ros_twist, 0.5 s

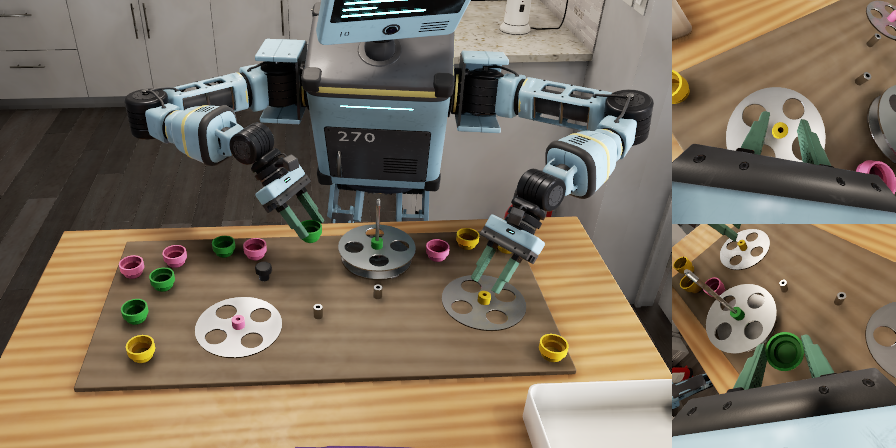R 476 -114 116, 27 60 -75, 90 -43 -1, 48. L 556 254 67, 50 -44 -74, -65 -76 1, 40. Base. Camera 1614 87 920, -82 -10 -57, -12 99 -1

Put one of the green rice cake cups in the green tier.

right_twist: {linear: {x: -0.054, y: 0.158, z: -0.033}, angular: {x: -0.01, y: 0.00, z: 0.48}}
right_gripper: {position: 0.045}
left_twist: {linear: {x: 0.000, y: 0.000, z: 0.000}, angular: {x: 0.00, y: 0.00, z: 0.00}}
left_gripper: {position: 0.040}
cmd_vel: {linear: {x: 0.000, y: 0.000}, angular: {z: 0.000}}
